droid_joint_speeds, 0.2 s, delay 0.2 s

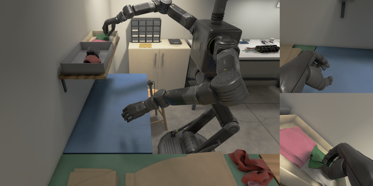R joints 122 43 -123 82 69 -43 51, 662 -294 1199, 33 -9 -94, 94 2 33, 4, tips 15 39 123, 21 58 125, 4 58 125, -13 54 122, -28 55 109. L joints 83 73 -118 113 1 -31 137, 484 308 933, 35 -47 -81, -89 -44 -12, 26, tips 15 -27 124, 21 -67 125, 4 -68 125, -13 -68 121, -28 -70 109. Torso joints 370. Base. Camera 430 1033 1538, -1 -84 -55, -100 1 0

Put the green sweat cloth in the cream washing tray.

[0.00, 0.00, 0.00, -0.01, 0.04, -0.02, -0.04, 1.00, 0.000, 0.000, 0.000, 0.000, 0.000, 0.000, 0.000, 0.000, 0.000, 0.000, 0.000, 0.000, 0.000, 0.000, 0.000, 0.00, 0.00, 0.00, 0.00, 0.00, 0.00, 0.00, 0.73, 0.000, 0.000, 0.000, 0.000, 0.000, 0.000, 0.000, 0.000, 0.000, 0.000, 0.000, 0.000, 0.000, 0.000, 0.000, 0.000, 0.000, 0.000, 0.00]
